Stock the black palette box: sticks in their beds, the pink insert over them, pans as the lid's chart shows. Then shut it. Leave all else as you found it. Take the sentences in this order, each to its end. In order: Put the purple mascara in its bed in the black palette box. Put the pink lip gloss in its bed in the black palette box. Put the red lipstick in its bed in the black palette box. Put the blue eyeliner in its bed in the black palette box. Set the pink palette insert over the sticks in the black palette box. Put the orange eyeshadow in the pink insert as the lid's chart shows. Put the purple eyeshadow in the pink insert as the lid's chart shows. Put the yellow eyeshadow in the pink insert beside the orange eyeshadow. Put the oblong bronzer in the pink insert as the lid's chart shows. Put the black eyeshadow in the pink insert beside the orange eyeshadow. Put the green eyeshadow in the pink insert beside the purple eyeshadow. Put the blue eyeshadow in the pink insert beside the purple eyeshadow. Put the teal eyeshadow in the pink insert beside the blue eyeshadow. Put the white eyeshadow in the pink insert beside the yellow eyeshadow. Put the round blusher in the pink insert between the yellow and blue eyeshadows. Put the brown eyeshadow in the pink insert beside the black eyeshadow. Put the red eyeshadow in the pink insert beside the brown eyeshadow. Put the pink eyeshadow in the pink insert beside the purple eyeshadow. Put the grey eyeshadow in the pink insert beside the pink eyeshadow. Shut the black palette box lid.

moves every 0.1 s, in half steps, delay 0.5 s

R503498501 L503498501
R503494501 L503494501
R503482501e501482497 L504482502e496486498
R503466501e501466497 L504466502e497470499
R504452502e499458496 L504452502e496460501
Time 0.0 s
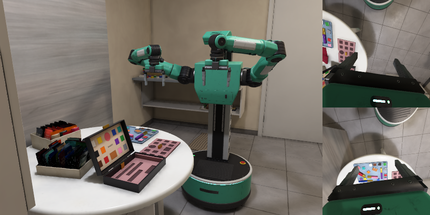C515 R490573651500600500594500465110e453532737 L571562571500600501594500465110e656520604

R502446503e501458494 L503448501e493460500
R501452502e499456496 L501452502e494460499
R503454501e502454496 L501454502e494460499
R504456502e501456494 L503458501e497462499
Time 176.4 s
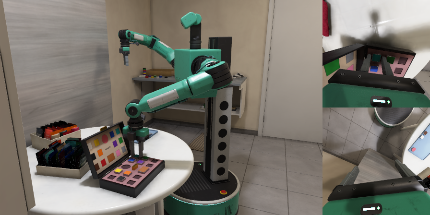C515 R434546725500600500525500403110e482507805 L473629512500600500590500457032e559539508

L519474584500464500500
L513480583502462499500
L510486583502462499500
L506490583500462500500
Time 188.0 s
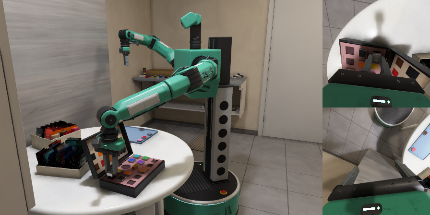C515 R434546725500600500525500403110e482507805 L453627469500600500410500543025e531544514

L503502501
hold
hold
hold
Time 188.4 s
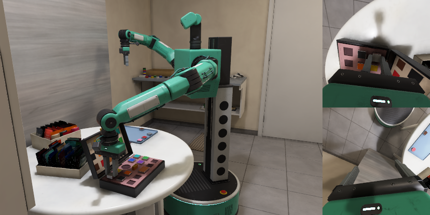C515 R434546725500600500525500403110e482507805 L453630470500600500410500543025e530546514

hold
hold
L501498502500500500510
L501498502500500500507
L501498502
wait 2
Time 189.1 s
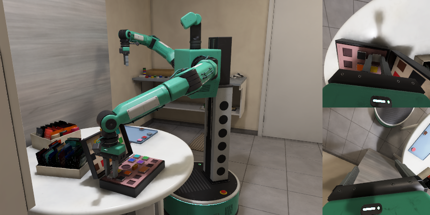C515 R434546725500600500525500403110e482507805 L453631469500600500410500543025e529546514

hold
L501488502
L502480503
L510474510
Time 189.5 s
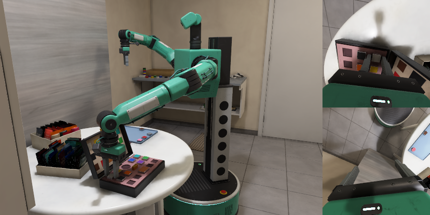C515 R434546725500600500525500403110e482507805 L453631469500600500410500543032e529547515

L520470523
Re496500498 L536470546e557468481
L552470566500500500516
L559470583
L560472592
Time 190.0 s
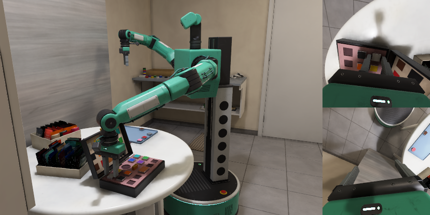C515 R434546725500600500525500403110e482507805 L453629470500600500410500543032e530546514

L557476597
L549478600
L542480604
L536482609
